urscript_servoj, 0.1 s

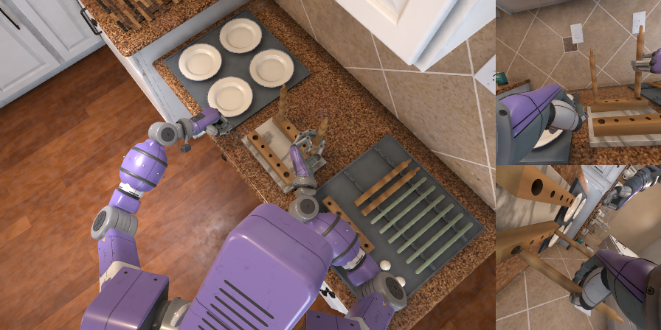R joints 59 33 -55 109 -38 -51 -12, 622 -121 192, 86 -51 0, 51 86 0, 15, tips 15 31 124, 23 61 125, 6 61 125, -10 42 56. L joints 66 38 -32 75 91 -47 -18, 629 163 112, 7 -57 -82, -88 36 -32, 0, tips 35 -65 102, 21 -42 64, 5 -40 64, -10 -38 59. Torso joints 418. Base. Camera 192 -50 1118, 31 12 -94, 22 -98 -5
servoj([1.0246, 0.5734, -0.9547, 1.9036, -0.6563, -0.8853, -0.2121]) # right
rq_move(215) # right
set_thumb([0.015, 0.031, 0.124]) # right
set_index([0.023, 0.061, 0.125]) # right
set_middle([0.006, 0.061, 0.125]) # right
set_ring([-0.010, 0.042, 0.056]) # right
servoj([1.1439, 0.6642, -0.5615, 1.3139, 1.5903, -0.8199, -0.3145]) # left
rq_move(255) # left
set_thumb([0.035, -0.065, 0.102]) # left
set_index([0.021, -0.042, 0.064]) # left
set_middle([0.005, -0.040, 0.064]) # left
set_ring([-0.010, -0.038, 0.059]) # left
set_torso([0.418])
set_base([0.000, 0.000, 0.0000])

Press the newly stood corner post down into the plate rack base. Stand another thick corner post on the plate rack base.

servoj([1.0250, 0.5744, -0.9542, 1.9033, -0.6536, -0.8844, -0.2124]) # right
rq_move(254) # right
set_thumb([0.014, 0.041, 0.121]) # right
set_index([0.022, 0.056, 0.124]) # right
set_middle([0.005, 0.057, 0.123]) # right
set_ring([-0.010, 0.043, 0.056]) # right
set_thumb([0.034, -0.066, 0.101]) # left
set_ring([-0.010, -0.037, 0.059]) # left
